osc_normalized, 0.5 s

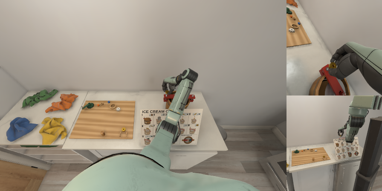R 562 -465 242, 0 -1 -100, 100 7 0, 22, tips 20 33 149, 31 74 149, 8 75 150, -14 52 68. Base. Head -25 49. Camera 101 -34 872, 60 -28 -75, -43 -90 0

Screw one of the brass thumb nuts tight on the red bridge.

[0.006, 0.001, -0.156, -0.028, 0.005, 0.005, 0.89, -0.007, 0.000, 0.000, 0.000, 0.000, 0.000, 0.002, -0.011, -0.009, 0.000, 0.000, 0.000, 0.000, 0.000, 0.000, 0.000, 0.000]
